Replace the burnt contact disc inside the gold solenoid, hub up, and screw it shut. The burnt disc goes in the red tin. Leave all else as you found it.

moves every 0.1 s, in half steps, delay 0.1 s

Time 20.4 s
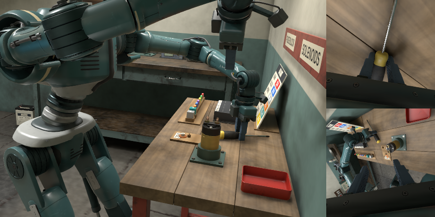C517 R540522434516574565482567428055e462508385 L575604514500600500519500402027e535534575

hold
L500482500
L500462500
R500502500 L502430499
R501502502 L502408499
L499388494498498501500
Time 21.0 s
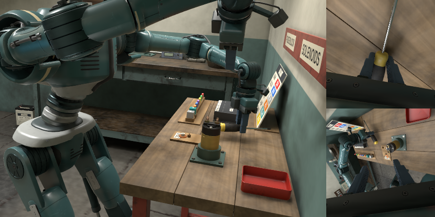C517 R540522434516574565482567428055e462509385 L575594514500600500519500402027e534531576

R499502503 L493386486497494504500
L481392463492482511500
R501502502 L467408436485470519500
L454428411479458524500e512480467
R501502502 L448446399475452526500e512488467
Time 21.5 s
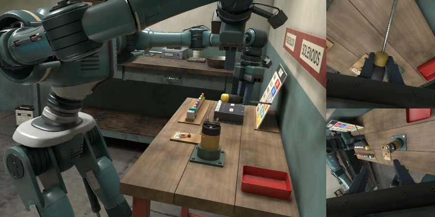C517 R540523434516574565482567428055e462509385 L570567504492599491534494406027e536523574

R499502503 L444456391472448528500e512496467
R501504502 L444458387471446531500e509502473
L444458387471446531500
R501502502 L446458386471446531500
L449458391472448528500
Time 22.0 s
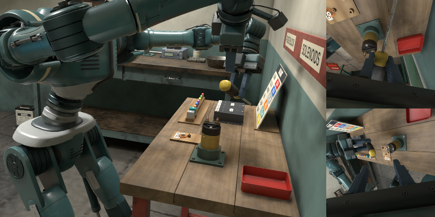C517 R540524435516574565482567428055e462509385 L556555475478589460575489435027e538522566

L451458395473450527500
R500502500 L461464412476456524500
R501502502 L467470427481464519500
L478480448487474514500
L484486465491484509500
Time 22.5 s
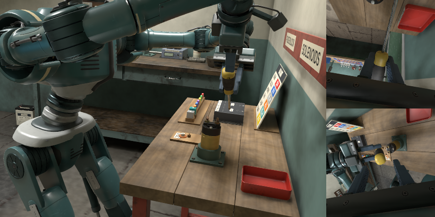C517 R540524435516574565482567428055e462509385 L545545452481574435595498470027e540523560

L494494483494492505500
hold
hold
hold
R500502500
hold
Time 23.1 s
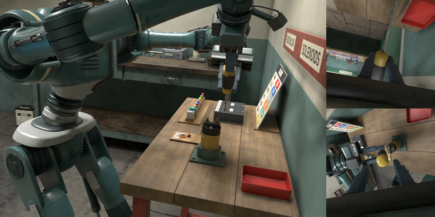C517 R540524435516574565482567428055e462509385 L544544449482571432597500475027e540523559

hold
hold
R496506506
R495514512
R493526522
R497536529
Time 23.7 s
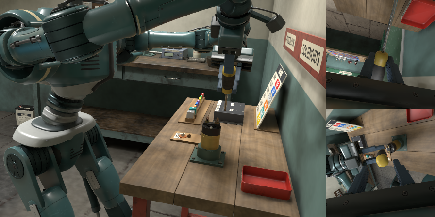C517 R540525437516574565482567428055e462510384 L544544449482571432597500475027e540523559

R501542533
R507542535498500501500
R508538534
R507530528
R505522518
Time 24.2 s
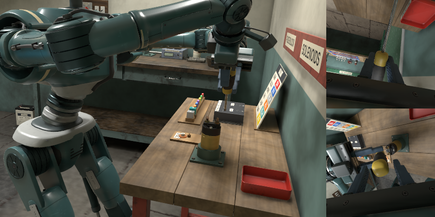C517 R540535445516575564482566427055e463514384 L544544449482571432597500475027e540523559

R503512510
R501506506
hold
hold
R500500500500500500460
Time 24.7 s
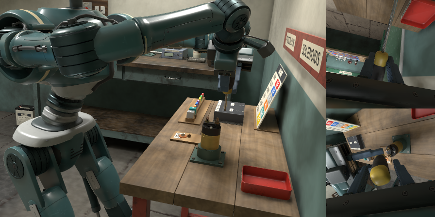C517 R541539448516575564482566427055e464516385 L544544449482571432597500475027e540523559

R500500500500500500460
R500500500500500500460
R500498500500500500460
R499498498500500500467
R500498500
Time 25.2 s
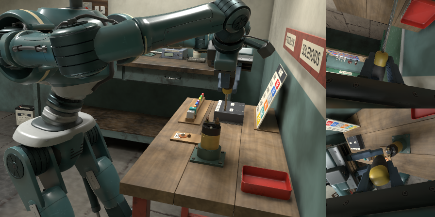C517 R541539447516575564481566427029e464516385 L544544449482571432597500475027e540523559

hold
hold
L500500500500500500528
hold
hold
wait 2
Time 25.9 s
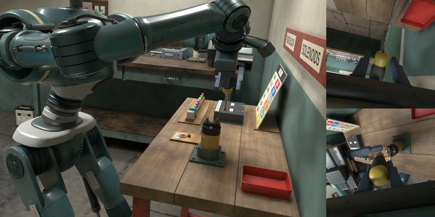C517 R541539448516575564482566427029e464516385 L544544449482571431597500475048e540523559

hold
L501494506
L506480520e496484518
L510462542501502497523
L512446568504508495500
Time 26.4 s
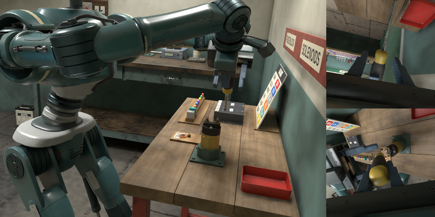C517 R541539447516575564482566427029e464516385 L545542452482571432597500475055e540522560

L511460587507524487500
L506498598513546477500
R499498503496500502500 L500530601518564470500
R496496506487500505500 L498544598521570467500
R493490513472500507500 L497550596521570467500
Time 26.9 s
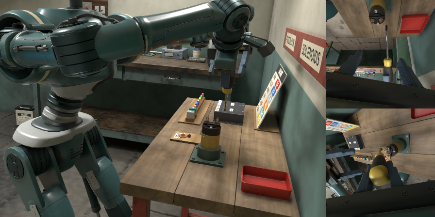C517 R541538448515576563481565426029e465516385 L546539475474581447581488442078e537520571

R489484517458500510500 L497550596521570467500
R487478523446500514500 L499548595521570467500
R485478523442500514500e533416577 L501546594521568467500
R487478523444500513500 L503548593521568467500
R487478518452500511500 L505546592521568467500e477498543
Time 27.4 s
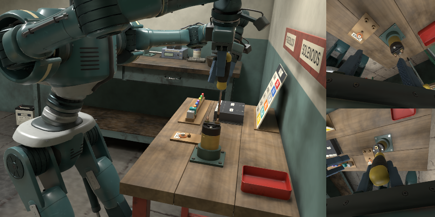C517 R538534452506597525476526406029e471500398 L546552500479596479528485405078e534521578

R489482513464500509500 L504540583518562470500e475500544
R493488508474500507500 L504532570516554474500
R497492504487500505500 L504524552512542480500
R499498503495500503500 L503518537509528486500
L501510520505516493500
